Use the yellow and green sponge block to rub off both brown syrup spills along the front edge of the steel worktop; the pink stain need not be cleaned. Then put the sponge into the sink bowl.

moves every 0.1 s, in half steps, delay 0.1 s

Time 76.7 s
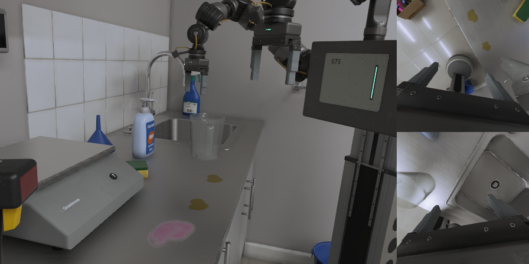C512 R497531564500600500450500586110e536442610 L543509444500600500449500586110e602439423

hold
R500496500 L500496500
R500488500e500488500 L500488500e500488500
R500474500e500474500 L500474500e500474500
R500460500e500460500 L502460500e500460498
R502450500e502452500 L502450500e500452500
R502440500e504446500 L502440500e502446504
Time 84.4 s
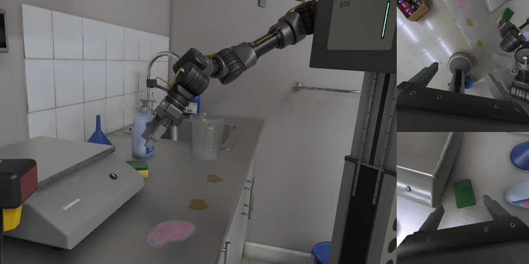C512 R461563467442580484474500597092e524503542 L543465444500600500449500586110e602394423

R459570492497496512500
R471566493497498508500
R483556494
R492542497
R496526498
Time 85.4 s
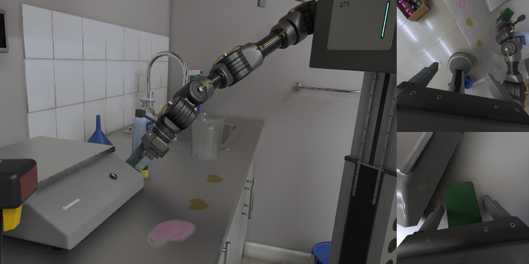C512 R454579466437576482473500596092e529505533 L543465444500600500449500586110e602394423

R500500502500500500460
R500498500500500500465
hold
hold
hold
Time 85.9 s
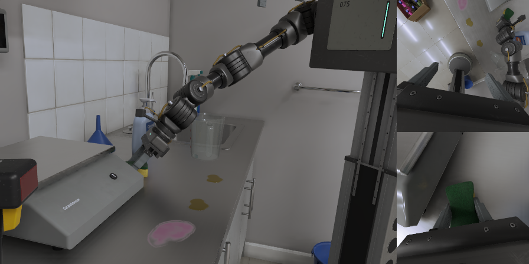C512 R454578466437576482473500596048e529505533 L543465444500600500449500586110e602394423

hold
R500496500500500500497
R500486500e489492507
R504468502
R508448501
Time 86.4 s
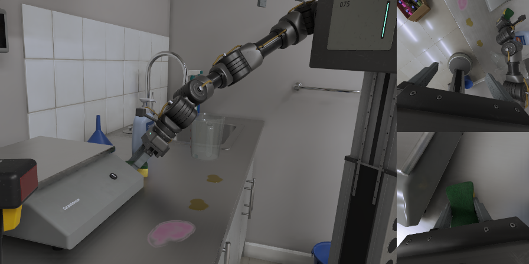C512 R454577466437576482473500596047e527504535 L543465444500600500449500586110e602395423

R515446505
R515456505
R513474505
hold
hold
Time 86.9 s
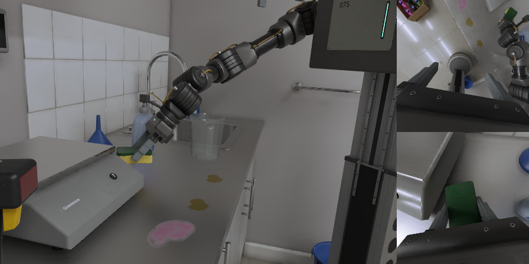C512 R457567467437576482473500596062e524503542 L543465444500600500449500586110e602395423

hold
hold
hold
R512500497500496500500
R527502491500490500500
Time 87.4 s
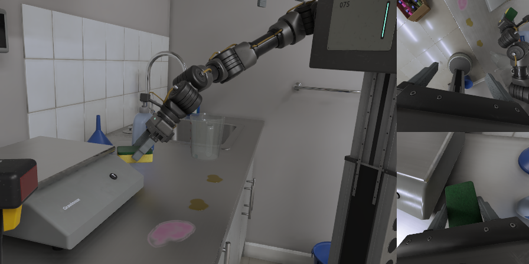C512 R457567467437576482473500596061e524503542 L543465444500600500449500586110e602395423

R555508483500482500500
R575510471500474500500
R594512459500466500500e504516520
R601508444500462500500
R604506434500460500500
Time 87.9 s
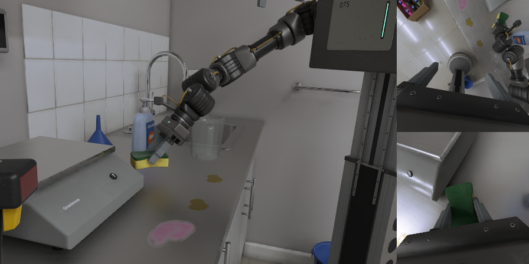C512 R472569460442576470455500589047e525507547 L543465444500600500449500586110e602394423

R601504422500462498500
R590502411500464500500
R583500401500464500500e518492438
R572502398500466500500e521484428
R564508397500470500500
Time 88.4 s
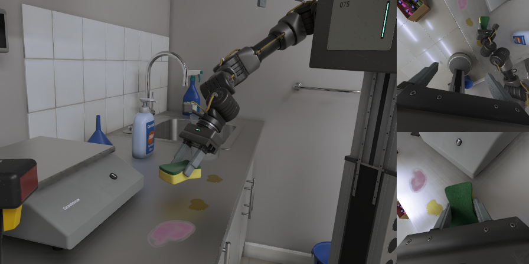C512 R495570438454576453428500570047e529507536 L543465444500600500449500586110e602395423

R552526413500476500500
R538542434500482500500
R521546466
R509538487498496500500
R502522500
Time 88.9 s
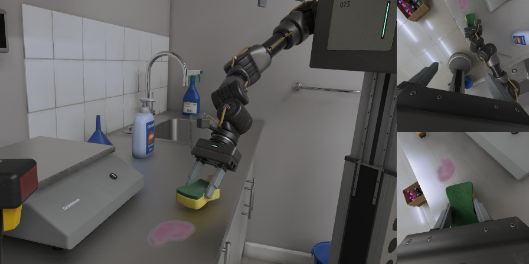C512 R503577424461576448420500560047e538507523 L543465444500600500449500586110e602395423

hold
hold
hold
hold
hold
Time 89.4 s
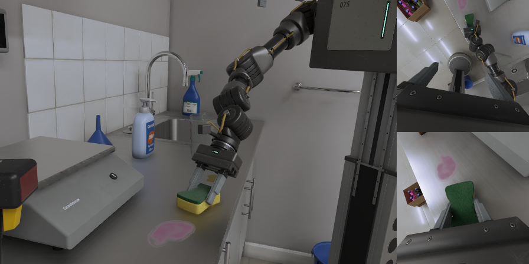C512 R503579424461575447420500560047e538508523 L543465444500600500449500586110e602395423

R491504487
R483504473
R487502473
R499502488
R520502516
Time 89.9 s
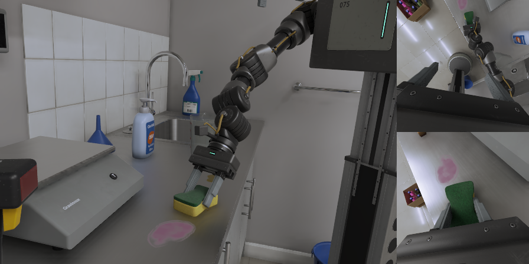C512 R501579420461575447420500560047e541506517 L543465444500600500449500586110e602395423

R536502539
R541502550e468524565
R534502541
R515502511
R494504480
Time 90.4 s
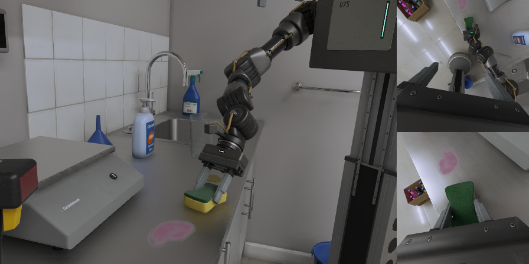C512 R508579427461575447420500560047e536510527 L543465444500600500449500586110e602394423

R475504450
R466504439
R471502449
hold
R501502512
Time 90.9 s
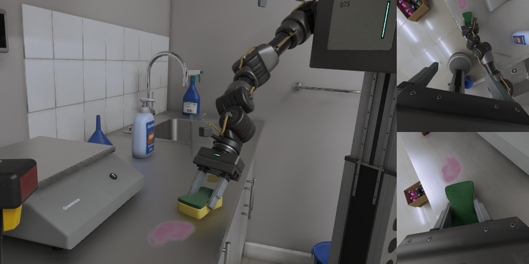C512 R503579417461575447420500560047e544505513 L543465444500600500449500586110e602394423

R514502545
R521504566
R523502568
R509502547
R494502517
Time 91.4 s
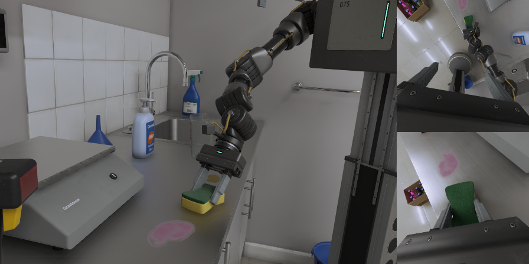C512 R507579428461575447420500560047e536510528 L543465444500600500449500586110e602395423

R470504481502500500500
R456504456
R455502450
R464502461
R485502493
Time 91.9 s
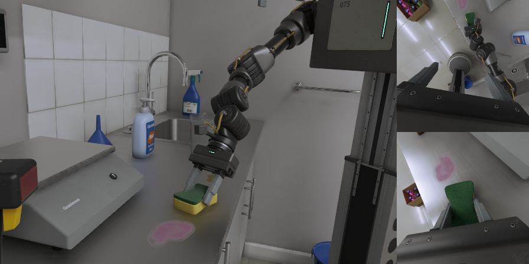C512 R499579421461575447420500560047e541505516 L543465444500600500449500586110e602394423

R506502523e477508532
R523502550
R534502563
R530504555
R515504535
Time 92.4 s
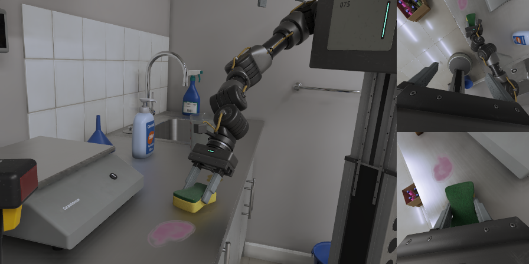C512 R503579429461575447420500560047e535509529 L543465444500600500449500586110e602395423

R492504497
R475502472
R475490472
R485478489500504500500
R495464509500514500500
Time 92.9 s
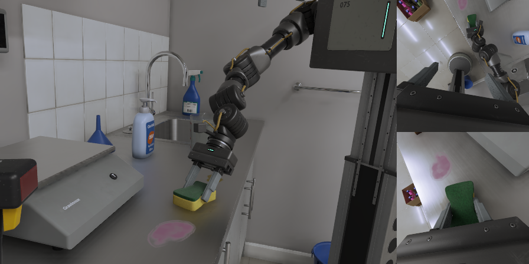C512 R500578427461576448420500560047e535507525 L543465444500600500449500586110e602395423

R500458524500526500500
R506468540500536500500e490508525
R511482551500540500500
R516492561500542500500
R523494570500544500500
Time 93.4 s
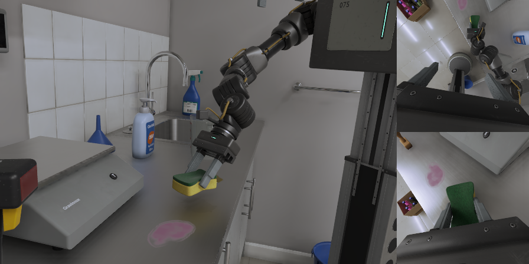C512 R501571435449576458436500577047e534510532 L543465444500600500449500586110e602395423

R526494584500546500500
R533492593500546500500
R538494603500544500500
R542500604500542500500
R540524597502538502500
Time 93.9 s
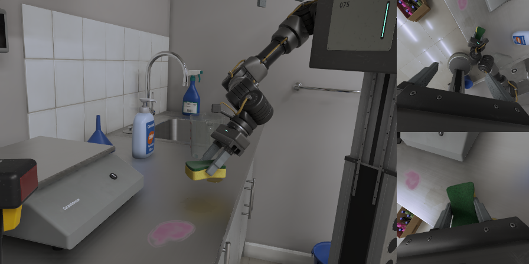C512 R508570455438576478468501595047e539522544 L543465444500600500449500586110e602395423

R534546577502532502500
R521554546502520500500
R508544519
R500526504500502500500
hold
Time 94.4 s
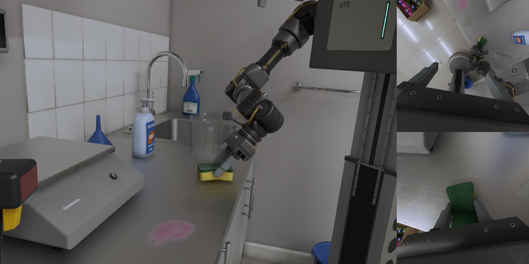C512 R514578468435576491486500599047e541525549 L543465444500600500449500586110e602395423

hold
hold
hold
hold
R483502496
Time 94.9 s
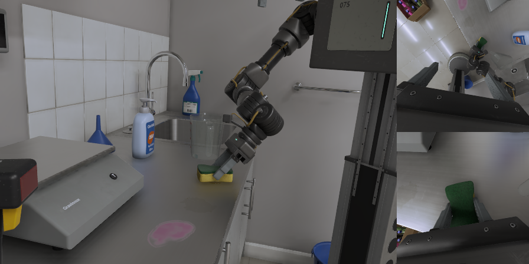C512 R514579468435575491486500599047e540525549 L543465444500600500449500586110e602395423

R469502491
R471502489
R491502491
R526502495
R552502501
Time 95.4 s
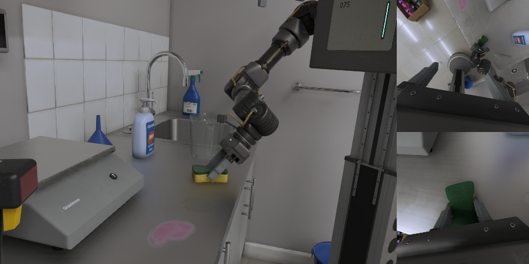C512 R511579467435575491486500599047e540524547 L543465444500600500449500586110e602395423

R562502502
R554502501
R520502494
R483504490
R448502485
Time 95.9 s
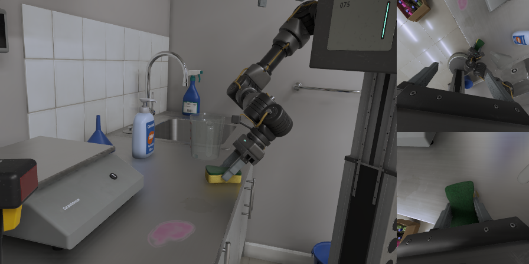C512 R519579466435575491486500599047e542526546 L543465444500600500449500586110e602395423

R432502483
R442502484
R469502489
R511502505
R542502518
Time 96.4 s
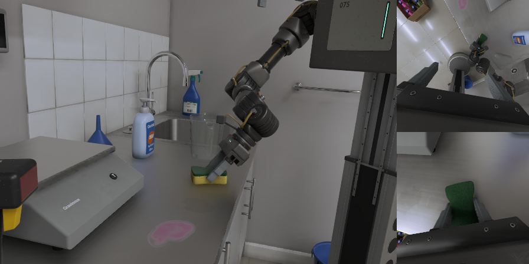C512 R509579463435575491486500599047e540523544 L543465444500600500449500586110e602395423

R563502528
R563502530
R539502524
R506502516
R465504507
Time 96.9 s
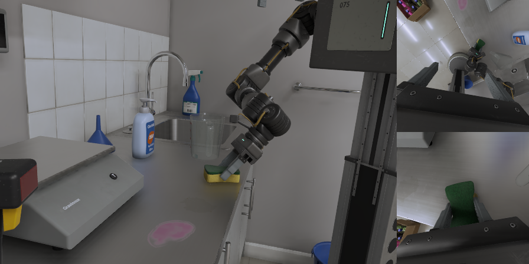C512 R520579469435575490486500599047e542526549 L543465444500600500449500586110e602395423

R440504502
R432502499e480480498
R448502499
R482502504
R519502510
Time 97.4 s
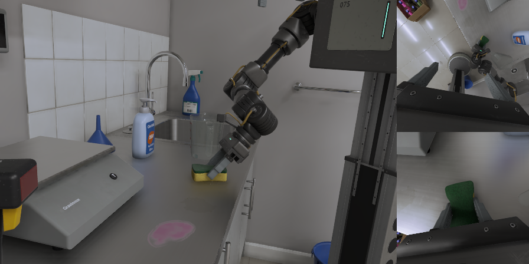C512 R508579469435575491486500599047e539523550 L543465444500600500449500586110e602394423

R554502515
R568502517
R558502514
R531502511
R490502505
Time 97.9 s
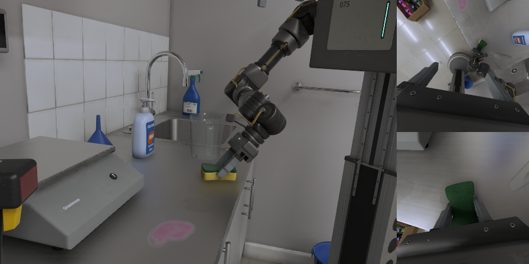C512 R519579472435575490486500599047e541526552 L543465444500600500449500586110e602395423

R462500502
R460490500
R476474498
R488442497500498502500
R488412497498496504500
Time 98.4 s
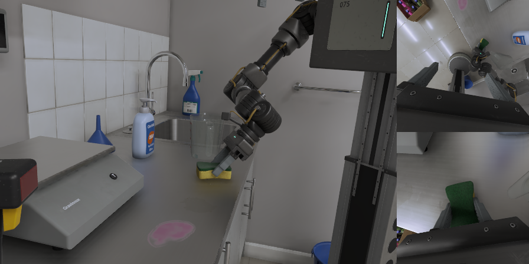C512 R513576472435575491486500599047e540526554 L543466444500600500449500586110e602395423

R480388498499492506500
R470380503499492506500
R461380512499492506500e513512505
R456382522497492508500e513514507
R454390539497492508500e516516517
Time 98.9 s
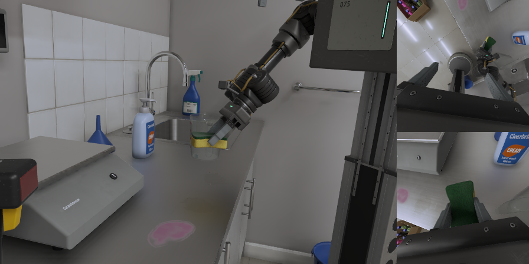C512 R506547474432572485479501598047e543528556 L543465444500600500449500586110e602395423

R451400555497492508500
R455418571
R461438576498498504500
R470460565498500504500
R480478546
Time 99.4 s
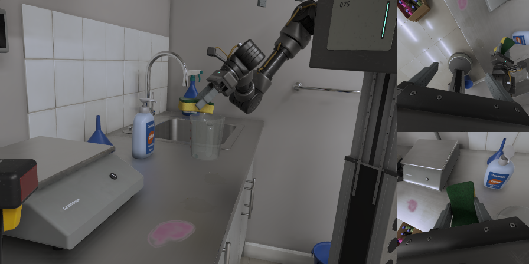C512 R496529489430569481475502597047e548533562 L543465444500600500449500586110e602395423

R490492521
hold
hold
hold
hold
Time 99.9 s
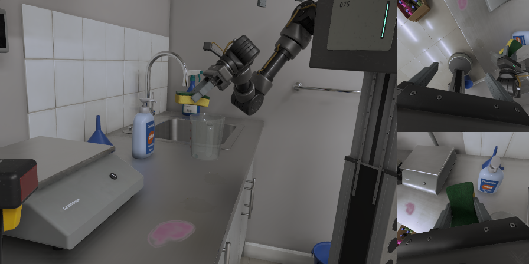C512 R495528492430568481475502597047e549534563 L543465444500600500449500586110e602395423

R497496512
R493492527
R485488556500504502500
R480488578498506502500
R474492605498510502500
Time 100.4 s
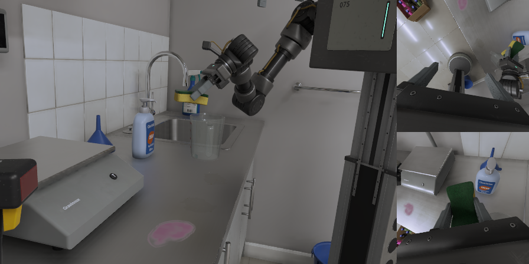C512 R493527498429568482476501597047e552536568 L543465444500600500449500586110e602395423

R475498617498512502500
R478506625498516504500
R484514624500520504500
R488522626500524504500e535504591
R492526623500526502500e536498597
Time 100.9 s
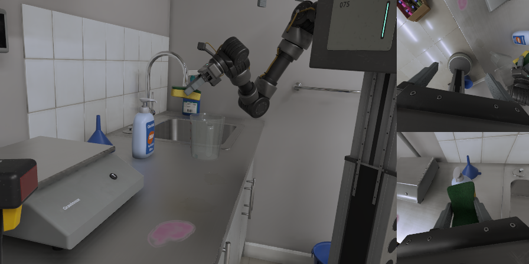C512 R488528526426566489488502599047e561540586 L543465444500600500449500586110e602395423

R496534623500526502500e533488607
R498538623500528502500e526474618
R500546621500528502500e522462620
R501548614502528502500e517452617
R503550608502526500500e511444609
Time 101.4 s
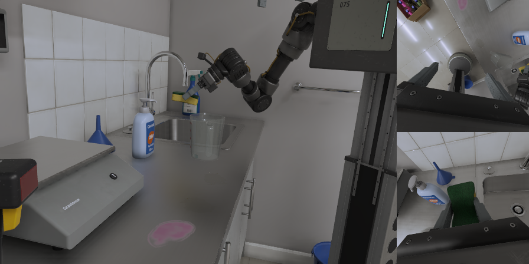C512 R488538557424565507512503599047e567533612 L543465444500600500449500586110e602395423

R504550602502524500500e504436602
R503554594500522498500e497428595
R503558592500522498500e486420588
R501566590500520496500e476410581
R499574591499518494500e463400570
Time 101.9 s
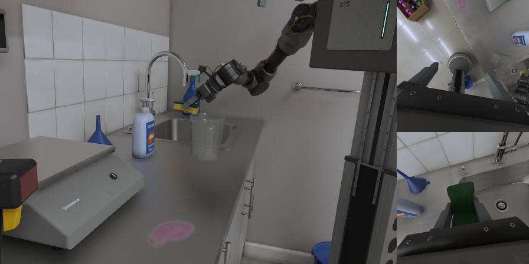C512 R488551580428566521530502595047e565515635 L543465444500600500449500586110e602395423

R497584589497516492500e455394557
R494590587497514490500e462410540
R494596581497510488500e478444522
R491600573497506486500e495478511
R490604563495500486500e504506500
